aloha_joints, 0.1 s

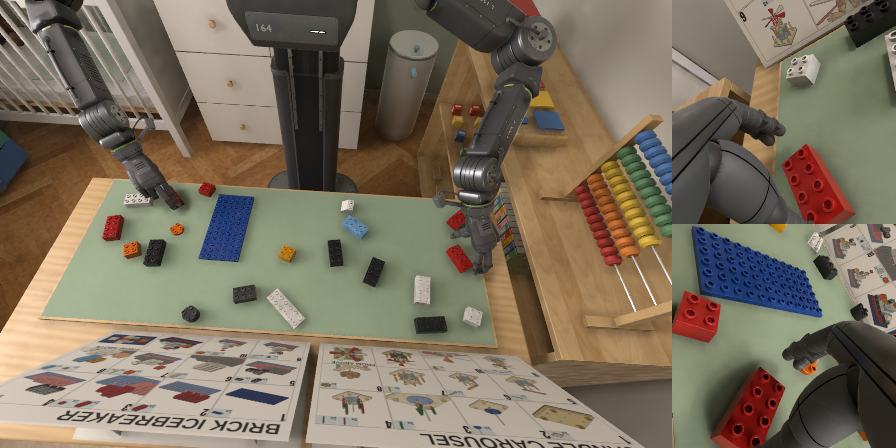R joints 0 82 -41 113 83 -21 -27, 352 -315 49, 0 0 -100, 71 70 0, 81, tips 13 -11 103, 20 89 104, 5 90 105, -8 34 56, -18 32 50. L joints 26 70 -54 99 29 -51 73, 473 440 51, 0 0 -100, -89 -45 0, 81, tips 13 11 103, 20 -89 104, 5 -90 105, -8 -34 56, -18 -32 50. Torso joints 741. Base. Camera 803 132 700, -51 0 -86, -5 100 3
[0.453, 1.230, -0.939, 1.725, 0.498, -0.895, 1.270, 1.00, 0.013, 0.011, 0.103, 0.020, -0.089, 0.104, 0.005, -0.090, 0.105, -0.008, -0.034, 0.056, -0.018, -0.032, 0.050, -0.005, 1.434, -0.724, 1.966, 1.444, -0.365, -0.472, 1.00, 0.013, -0.011, 0.103, 0.020, 0.089, 0.104, 0.005, 0.090, 0.105, -0.008, 0.034, 0.056, -0.018, 0.032, 0.050, 0.741, 0.000, 0.000, 0.000]

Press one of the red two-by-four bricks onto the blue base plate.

[0.453, 1.230, -0.939, 1.725, 0.498, -0.895, 1.270, 1.00, 0.013, 0.010, 0.103, 0.020, -0.089, 0.104, 0.005, -0.090, 0.105, -0.009, -0.034, 0.056, -0.018, -0.032, 0.051, -0.016, 1.441, -0.728, 1.981, 1.414, -0.352, -0.441, 0.96, 0.013, -0.006, 0.104, 0.020, 0.084, 0.105, 0.005, 0.085, 0.105, -0.008, 0.034, 0.056, -0.018, 0.032, 0.051, 0.741, 0.000, 0.000, 0.000]
